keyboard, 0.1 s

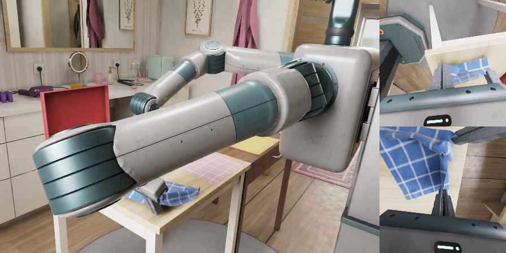R -160 475 890, -14 99 -1, -65 -9 -75, 2. L -68 507 775, 22 86 45, -83 -7 55, 2. Base. Camera 534, 2 30 95, 100 -7 0

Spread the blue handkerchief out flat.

R> a2 x2 L> r1 s1 q1 x2
